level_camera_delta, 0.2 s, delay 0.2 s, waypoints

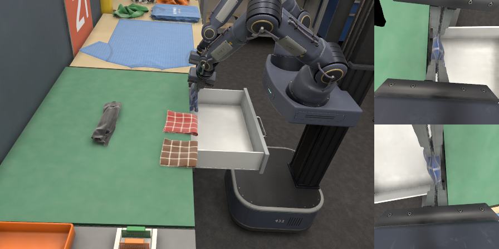R 94 669 1211, -16 98 -10, -99 -16 1, 3. L 93 671 1128, -13 87 47, 99 16 -1, 4. Base. Camera 1443, 5 61 79, 100 -7 0

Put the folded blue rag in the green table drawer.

R510530500501500498497 L510530500500500500496 B500500500
